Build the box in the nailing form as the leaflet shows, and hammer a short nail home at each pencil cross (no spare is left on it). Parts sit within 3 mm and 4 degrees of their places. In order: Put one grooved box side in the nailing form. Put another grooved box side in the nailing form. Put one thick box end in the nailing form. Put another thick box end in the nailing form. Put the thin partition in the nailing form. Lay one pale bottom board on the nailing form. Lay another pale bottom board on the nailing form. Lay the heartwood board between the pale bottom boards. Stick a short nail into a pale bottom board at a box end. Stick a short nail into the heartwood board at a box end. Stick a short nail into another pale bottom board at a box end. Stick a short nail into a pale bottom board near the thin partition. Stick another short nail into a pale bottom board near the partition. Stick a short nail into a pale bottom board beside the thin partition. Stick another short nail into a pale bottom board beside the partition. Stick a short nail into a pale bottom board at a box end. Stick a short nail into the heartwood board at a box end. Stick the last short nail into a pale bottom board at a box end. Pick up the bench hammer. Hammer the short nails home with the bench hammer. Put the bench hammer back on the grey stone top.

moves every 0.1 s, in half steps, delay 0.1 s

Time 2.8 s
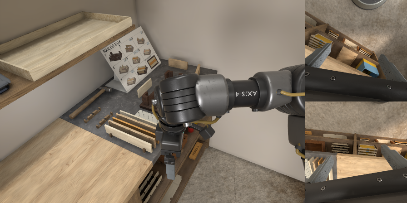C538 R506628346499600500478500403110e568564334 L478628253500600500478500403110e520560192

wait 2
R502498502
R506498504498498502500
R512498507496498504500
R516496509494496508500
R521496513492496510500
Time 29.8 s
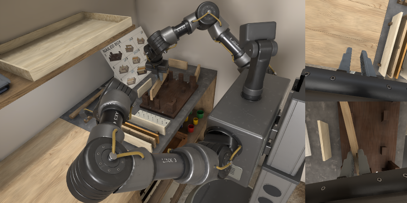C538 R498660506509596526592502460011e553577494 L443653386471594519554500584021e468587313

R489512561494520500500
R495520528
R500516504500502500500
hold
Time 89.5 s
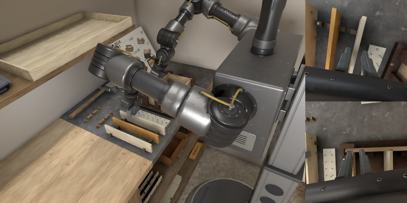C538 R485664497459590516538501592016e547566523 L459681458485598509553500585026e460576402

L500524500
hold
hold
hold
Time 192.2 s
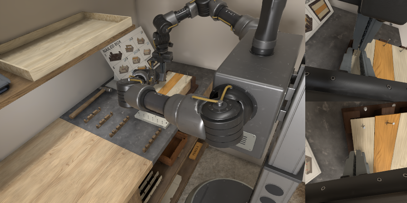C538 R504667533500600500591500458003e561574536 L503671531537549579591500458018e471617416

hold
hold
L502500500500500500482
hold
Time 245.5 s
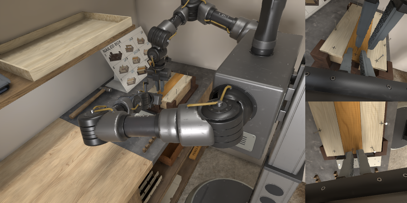C538 R498665484500600500591500458014e541573519 L495672484537547580591500458018e446617374

R500496498 L485492473
R492492492 L468490453
R477488481 L449492438
R452490460502500500500 L437494429
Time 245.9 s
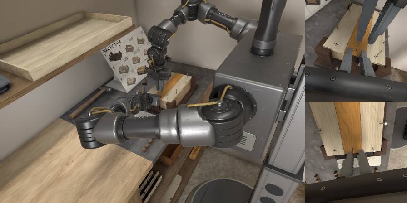C538 R497664483500600500591500458014e541572519 L492671479537548580591500458018e445616368

R427494441 L431496427
R413500430e432504403 L431496427e490474420
R411506432502500498500 L431498427e497478422
R427528443 L433498429e499478428
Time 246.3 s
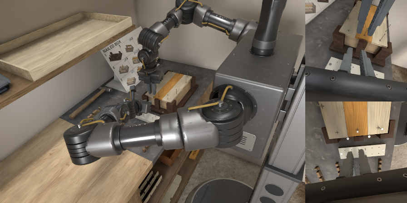C538 R485663473501600501591500458014e532572506 L480670465536547580591500459018e443612352

R446554456502500500500 L435498431e503484428
R469580477 L445496442e504486444
R488590495 L458496460e504490460
R500590502 L477500479e503496478
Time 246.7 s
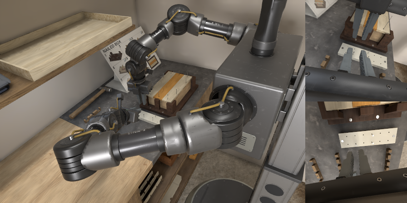C538 R474671464502600502591499458014e523579491 L467669452537547580591500458018e443609339

R502578502 L492500492
R502554500
R500532500
R500512500
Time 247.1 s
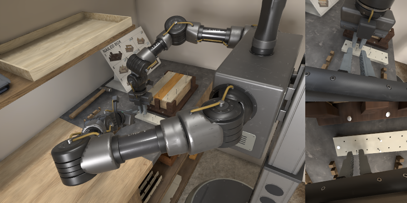C538 R474686464502600502591499458014e521590490 L464669449537547580591500458018e444608336

hold
hold
hold
hold
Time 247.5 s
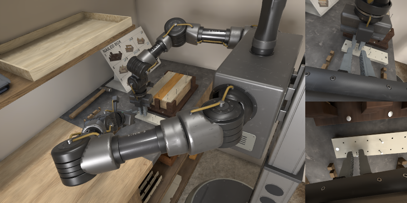C538 R474688464501600502591500458014e521591491 L465669449537547580591500458018e444608336

hold
R500498500
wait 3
R500500500500500500486
hold
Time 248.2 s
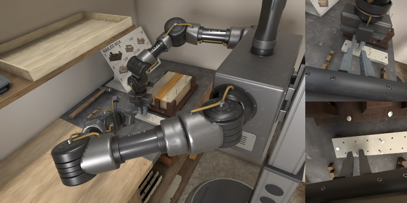C538 R474688464501600502591500458014e521591491 L465669449537547580591500458018e444608336

hold
hold
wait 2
R502490500 L502500502498500502500
R502476500 L502502506
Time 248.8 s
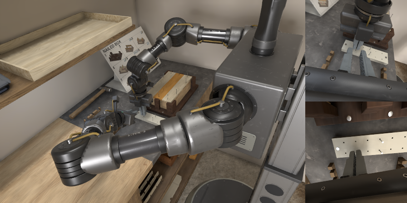C538 R474688464501600502591500458003e521591491 L465669449537547580591500458018e444608336

R500446500
R500422500498502502500 L502500504
R500400502 L502498502
R504400510498500502500 L506500510
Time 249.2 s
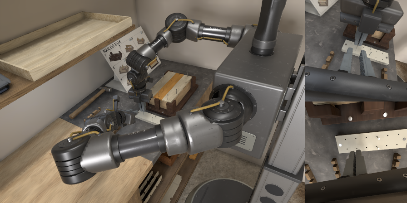C538 R474679464501600502591500458003e522585492 L465669450536548580591500458018e443608337

R518424541498500500500 L520502539
R529458573498500500500e541462562 L535504573
R538486598e549474578 L547504602
R541498602 L551506614
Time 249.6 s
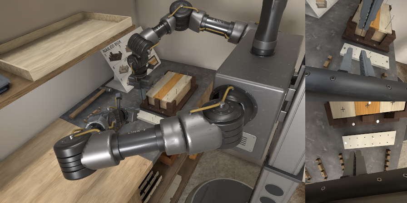C538 R476664471500600501591501458003e527574499 L468670456537548580591500458018e443609343

R538504594 L555504616
R531512577 L553504608500500500500
R518516545 L542502584
R507516520 L529502561e513500563
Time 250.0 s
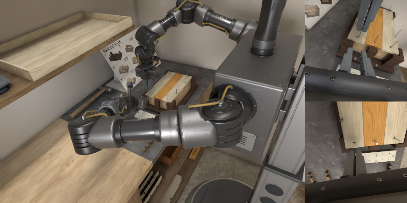C538 R483664489500600500591500458003e536573513 L478671478537549579591500458018e444613365

R502510502 L518502541e510500544
R500504498 L513500531
L513502523
L509500518
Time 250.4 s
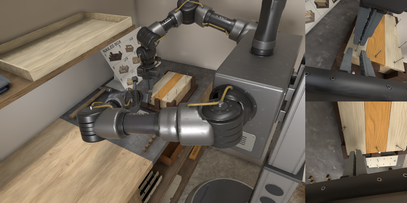C538 R484667491500600501591500458003e537575515 L483671488537549579591500458018e446614375

L504500510
hold
hold
hold
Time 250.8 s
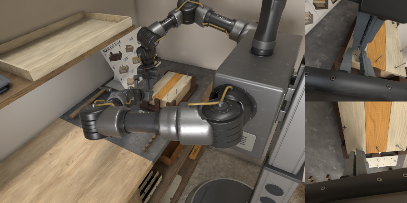C538 R484667492500600501591500458003e537575515 L484671491537549579591500458018e447614377

hold
L502498502500500500482
hold
hold
hold
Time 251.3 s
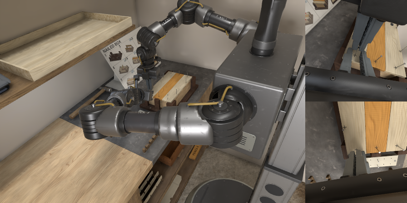C538 R484667492500600501591500458003e537575515 L484671491537548579591500458017e447614378

hold
hold
hold
R500500500500500500511
hold
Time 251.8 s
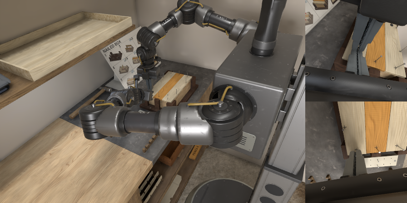C538 R484667492500600501591500458003e537575515 L484671491537548579591500458001e447614378

hold
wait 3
R502496500
R502490500
R506490498498500498500
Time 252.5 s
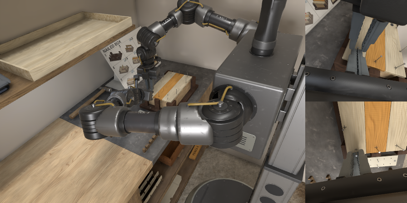C538 R484666492500600501591500458014e537574515 L484671491537548579591500458001e447614378

R512496493 L500504500
R514502491 L500506500
R510506496
R504510500
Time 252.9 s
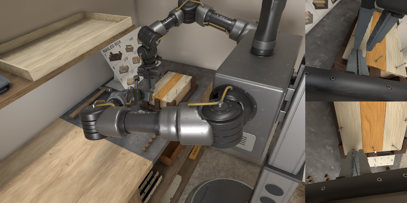C538 R486666490501600500591499458014e538574515 L484672491537548579591500458001e447615378

R502516500 L500502500
R500520500
R502528502 L500504500
R502536502 L498504502
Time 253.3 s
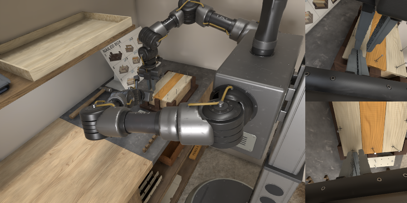C538 R487667491500600500591500458013e538575516 L484672491536548580591500458001e447615378

R504546504
R504550504 L496502504
R504548504500500496500 L496502504
hold
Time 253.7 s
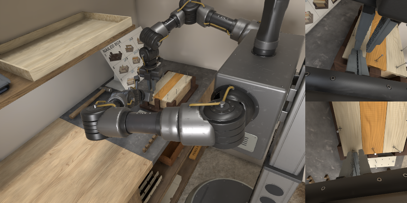C538 R487667490498600500591502458014e538576517 L484672491536548580591501458001e447615378

R504548504
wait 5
R504546504
R502536504 L498502502
R502524502
R500512502 L500502500
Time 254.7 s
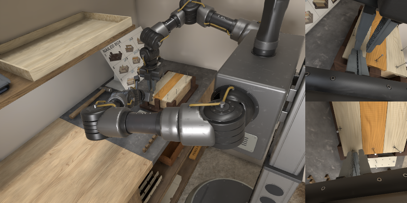C538 R487668490497600500590503458014e538576517 L484672491536549580591501458001e447615378

R500502500
R500494500
R500488500
R500488500
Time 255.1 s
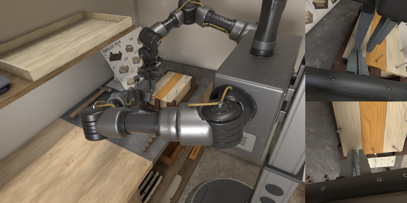C538 R487667490500600500591500458014e538575516 L484672491537548580591500458001e447615377

hold
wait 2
R500500500
L500502500500500500517
hold
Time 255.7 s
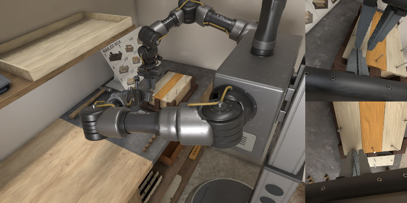C538 R487666490500600500591500458014e538574516 L484672491537548580591500458001e447615377

R500498500
hold
R500496500
R500496500
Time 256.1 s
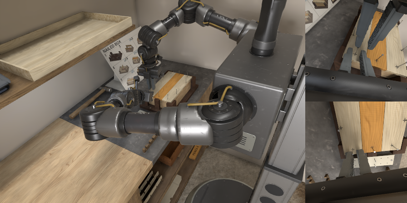C538 R487665490500600500591500458014e538574516 L484672491537548580591500458018e447615377

R500496500 L500496498
R500498500 L496490490
R500492500 L489484478
R500468500e506472496 L484478465
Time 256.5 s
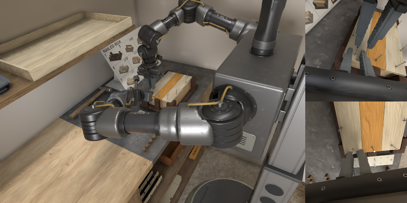C538 R486665491500600500591500458014e538574516 L483671490537548579591500458018e447615377

R500446500 L482476459
R500454498 L489480470
R502480498
hold
